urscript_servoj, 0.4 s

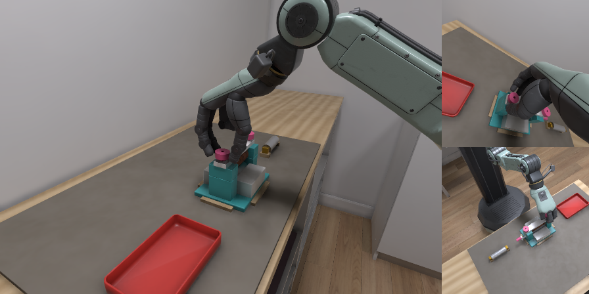R joints -2 23 96 -9 -83 13, 716 15 128, 0 1 -100, 98 -22 0, 33, tips 20 30 149, 31 83 150, 8 82 150, -13 48 79. Torso joints 691. Camera 522 415 334, 41 -82 -41, -89 -46 2
servoj([-0.0412, 0.4027, 1.6703, -0.1517, -1.4432, 0.2328])
rq_move(181)
set_thumb([0.020, 0.030, 0.149])
set_index([0.031, 0.083, 0.150])
set_middle([0.008, 0.082, 0.150])
set_ring([-0.013, 0.048, 0.079])
set_torso([0.691])

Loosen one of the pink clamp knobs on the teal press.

servoj([-0.1710, 0.4891, 1.5293, -0.5326, -1.6292, 0.8602])
set_middle([0.008, 0.083, 0.150])
